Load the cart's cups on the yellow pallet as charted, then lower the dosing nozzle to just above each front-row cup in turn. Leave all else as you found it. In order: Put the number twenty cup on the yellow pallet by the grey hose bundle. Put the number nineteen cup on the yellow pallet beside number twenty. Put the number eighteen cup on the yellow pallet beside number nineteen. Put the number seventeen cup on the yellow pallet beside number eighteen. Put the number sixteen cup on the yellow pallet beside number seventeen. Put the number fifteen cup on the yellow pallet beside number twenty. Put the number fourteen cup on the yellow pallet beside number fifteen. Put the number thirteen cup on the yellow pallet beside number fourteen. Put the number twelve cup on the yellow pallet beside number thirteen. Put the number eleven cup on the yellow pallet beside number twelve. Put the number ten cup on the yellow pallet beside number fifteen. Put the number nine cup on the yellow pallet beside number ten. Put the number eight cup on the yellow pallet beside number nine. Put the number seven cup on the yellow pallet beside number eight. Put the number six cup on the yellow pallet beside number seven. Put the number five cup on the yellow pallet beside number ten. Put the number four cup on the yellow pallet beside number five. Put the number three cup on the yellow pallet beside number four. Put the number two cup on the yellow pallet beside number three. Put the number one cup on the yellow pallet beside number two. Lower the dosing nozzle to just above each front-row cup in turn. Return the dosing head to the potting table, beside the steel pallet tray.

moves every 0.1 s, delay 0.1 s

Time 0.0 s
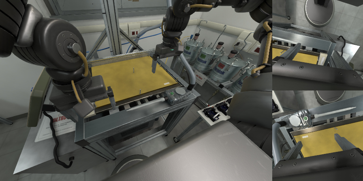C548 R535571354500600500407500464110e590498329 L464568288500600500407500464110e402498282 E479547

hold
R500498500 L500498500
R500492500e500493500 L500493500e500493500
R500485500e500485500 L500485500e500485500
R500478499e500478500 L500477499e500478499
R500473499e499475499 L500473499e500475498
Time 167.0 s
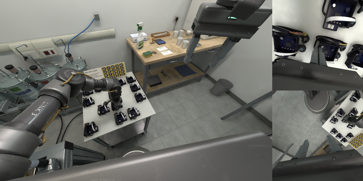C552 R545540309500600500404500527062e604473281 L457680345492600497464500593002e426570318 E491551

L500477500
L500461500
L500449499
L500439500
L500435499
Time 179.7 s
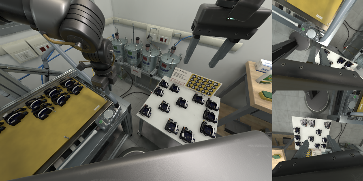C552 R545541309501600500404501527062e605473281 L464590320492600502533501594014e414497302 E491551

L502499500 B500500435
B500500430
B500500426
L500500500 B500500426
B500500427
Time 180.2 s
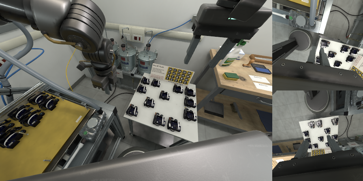C552 R545541309500600500404500527062e604473281 L464589320491600502533501594014e414497302 E491551

B500500431
B500500436
B500500445
L499500499 B500500456
B500500468
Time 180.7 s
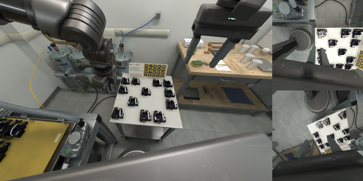C552 R545541309500600500404500527062e604473281 L464589320491600502533501594014e414497302 E490551

L498500499 B500500481
R498500500 B500500492
R498500501 L498500500
hold
hold
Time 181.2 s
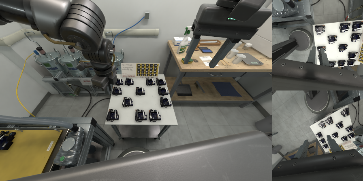C552 R545541309500600500404500527062e604473281 L464589320491600502533501594014e414497302 E490551

hold
L500502500
L499511500500498500500
L498523500500496500500
L496540500500494500500
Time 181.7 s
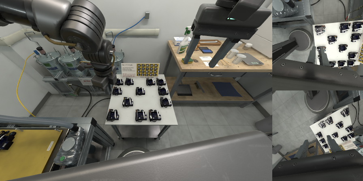C552 R545541309500600500404500527062e604473281 L463591320491600502532501595014e414499303 E490551

L495553500500492500500
L494562500500490500500e502544522
L494566500501489500500e503548521
L494568499501488500500e502552519
L494568499501488500500e502555516
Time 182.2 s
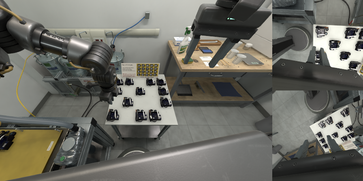C552 R545541309500600500404500527062e604473281 L461617320491600501518501598014e415518313 E491551

L495568500501490499500e502555512
L495567500500493500500
L496564499500495500500
L497556499501497500500
L498543500501498500500
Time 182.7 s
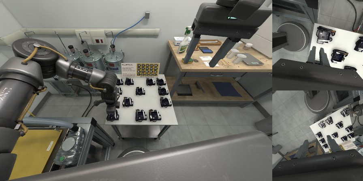C552 R545540309500600500404500528062e604473281 L459651320491600499503501600014e416545319 E491551

L498530500
L499515500
hold
hold
hold
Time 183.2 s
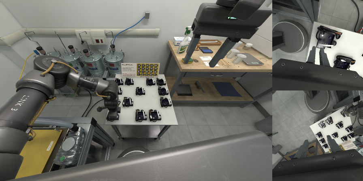C552 R545541309500600500404500527062e604473281 L458665320491600500501500600014e417557319 E491551

L490503499500500499500
L481507499e476511494
L478514499e476517493
L483519500
L491524499
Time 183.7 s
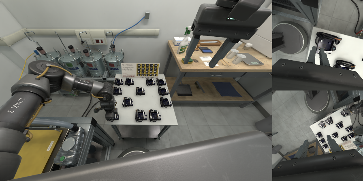C552 R545541309500600500404500527062e604473281 L451669320492600500501500600014e410560317 E490551

L498524500
L501523500
L500520500501500500486
L499512500e499513497
hold
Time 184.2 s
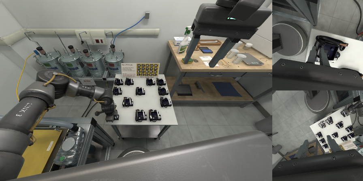C552 R545541309500600500404500527062e604473281 L450680320492600500501500600014e410570315 E490551

hold
hold
hold
L500500500
hold
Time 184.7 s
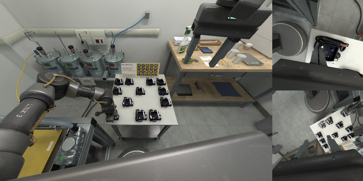C552 R545541309500600500404500527062e604473281 L450680320492600500501500600002e409571315 E490551

hold
L500488500
L500474500
L500456500
L501443500
L500434500e494447503
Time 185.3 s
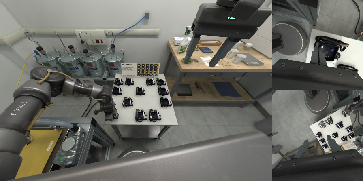C552 R545541309500600500404500527062e604473281 L450671320492600501501499600002e407564316 E491551

L500431500
L502428500
L504428500499501500500
L508428501499506500500e504438491
L512429501499511501500e512429487
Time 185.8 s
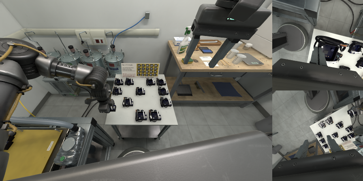C552 R545541309500600500404500527062e604473281 L451637320492600501501499600002e404538315 E491551

L518430500499516501500e516434485
L521432500499518500500e515443482
L521435500499518500500
L519442501500517500500
L514455501500513500500
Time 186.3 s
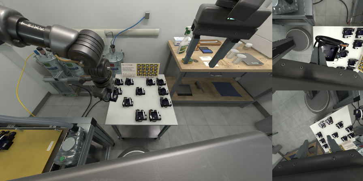C552 R545541309500600500404500527062e604473281 L459602320492600502527500596002e410507307 E490551

L510469501500509500500
L505484500
L502494500500502500500
hold
hold
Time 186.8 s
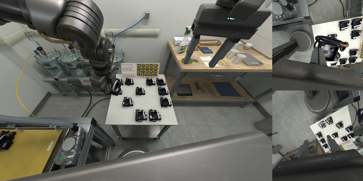C552 R545541309500600500404500527062e604473281 L463588320492600503540500592002e412498302 E491551

hold
B500500502
B500500510
B500500522
B500500534
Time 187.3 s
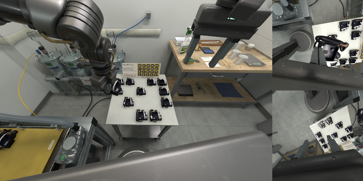C552 R545541309500600500404500527062e604473280 L463588320492600503540500592002e413498303 E490551

R497500500 B500500544
B500500553
R498500500 L498500499 B500500561
B500500567
B500500572
